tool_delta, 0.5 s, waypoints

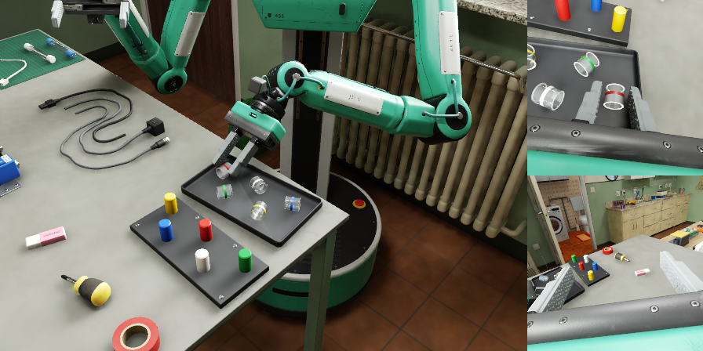R -331 362 909, 17 7 -98, -98 -9 -18, 110. L -74 586 748, -57 55 -61, -73 0 68, 34. Camera 614, 0 63 77, 100 0 0

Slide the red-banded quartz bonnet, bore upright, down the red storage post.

R500500500500500500500 L494500504500500500495
